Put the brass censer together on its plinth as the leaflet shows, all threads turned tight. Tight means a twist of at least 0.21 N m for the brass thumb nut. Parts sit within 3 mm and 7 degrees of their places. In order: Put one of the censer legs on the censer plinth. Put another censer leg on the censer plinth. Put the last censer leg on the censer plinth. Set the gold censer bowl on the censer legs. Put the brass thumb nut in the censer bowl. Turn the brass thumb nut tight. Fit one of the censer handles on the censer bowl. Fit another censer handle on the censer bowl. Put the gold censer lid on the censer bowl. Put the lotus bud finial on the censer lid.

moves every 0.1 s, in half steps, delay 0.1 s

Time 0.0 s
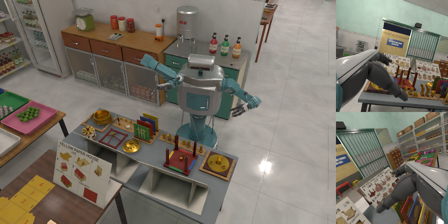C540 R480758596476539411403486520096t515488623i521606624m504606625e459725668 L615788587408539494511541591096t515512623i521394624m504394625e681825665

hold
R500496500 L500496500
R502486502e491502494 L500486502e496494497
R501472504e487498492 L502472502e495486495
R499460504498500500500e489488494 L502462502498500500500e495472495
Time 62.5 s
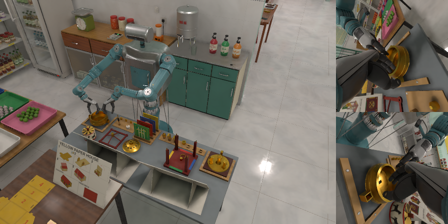C540 R338830642499593463600500498035t515522624i521572625m504572625e335780724 L372830642499593462600500497035t515478624i521428625m504429625e462775628

hold
hold
R487500492 L481490491
R472500483 L466482482
R467500480 L465494480
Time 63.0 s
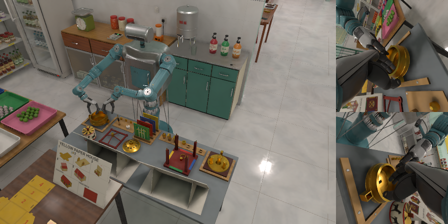C540 R338830642499593463600500498035t515522624i521572625m504572625e335779723 L371830641500593462600500498035t515478624i521428625m504429625e461774629

R472500483 L476512486
R483498491 L487514492500500502500
hold
hold
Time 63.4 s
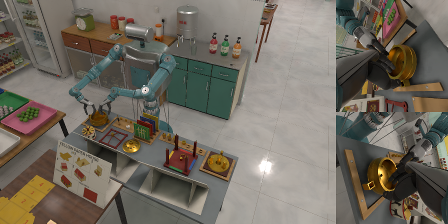C540 R332830639499593463600500499035t515522624i521572625m504572625e335778717 L365830638500593463600500498035t515478624i521428625m504429625e457773631

hold
hold
R500508500 L500508500
R500518500500502498500 L500516500
R500528500 L502526502
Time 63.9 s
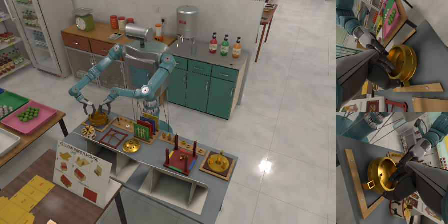C540 R332831639499593463600500498035t515522624i521572625m504572625e335778717 L365831638499593462600500498035t515478624i521428625m504429625e457774631

R500532500t500504500i500497500m500498500 L502530502t500498500i500503500m500503500
R500532500t500506500i500495500m500496500 L500532500t500496500i500505500m500505500
R500528500t500506500 L500528500t500496500i500505500m500505500
R500520500t500505500i500495500m500496500 L500520500t500496500i500505500m500506500
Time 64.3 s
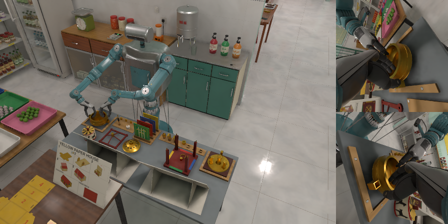C540 R332837639500593463600499498030t515525625i521569625m504570625e337779715 L365837638499593462600500498031t515476624i521431625m504431626e457776633

R500512500t500505500i500495500m500496500 L500512500t500496500i500505500m500505500
Rt500504500i500495500m500496500 Li500505500m500506500
Rt500504500i500495500m500496500 Lt500496500i500505500m500506500
Rt500504500i500495500m500496500 Lt500496500i500505500m500506500
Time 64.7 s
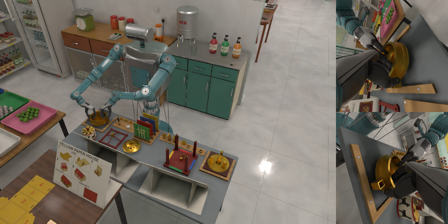C540 R332840639500593463600499498018t515531625i521563625m505565625e338780714 L365840638499593462600500498020t515472624i521437625m504438626e457777634

Rt500505500i500495500m500496500 Lt500496500i500505500m500506500
Rt500503500i500495500m500496500 Lt500496500i500506500m500500499
Rt500499500i500494500m500496501 Lt500496500i500506500
Ri500494500m500496501 Lt500496500i500506500
